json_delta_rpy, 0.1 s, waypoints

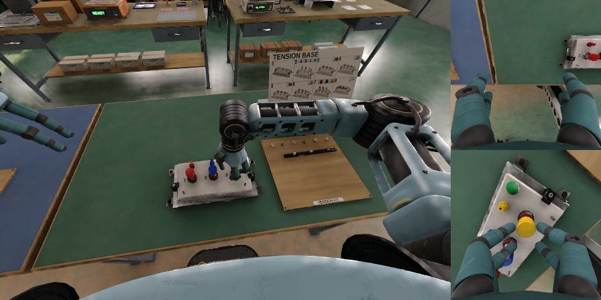R 381 -62 96, 0 0 -100, -85 -53 0, 31, tips 18 -23 131, 19 24 131, -19 23 131, -19 -23 131. L 378 362 310, 0 0 -100, 0 -100 0, 112, tips 19 66 131, 19 -66 131, -19 -66 131, -19 66 131. Base. Camera 125 -8 570, 57 -8 -82, -13 -99 0

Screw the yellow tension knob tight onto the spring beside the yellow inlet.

{"right": {"position": {"x": -7.4, "y": -8.1, "z": -0.3}, "rotation": {"roll": -0.1, "pitch": 0.0, "yaw": 35.6}, "grip": 0.27, "thumb": {"thumb_x": 0.0, "thumb_y": 0.2, "thumb_z": 0.1}, "index": {"index_x": 0.0, "index_y": 0.0, "index_z": 1.0}, "middle": {"middle_x": 0.0, "middle_y": 0.8, "middle_z": -0.3}, "ring": {"ring_x": 0.0, "ring_y": 0.2, "ring_z": 0.1}}, "left": {"position": {"x": 0.0, "y": -0.2, "z": -0.1}, "rotation": {"roll": 0.1, "pitch": -0.1, "yaw": 0.0}}, "base": {"forward": -0.2, "left": -0.6, "turn_left": 0.0}}
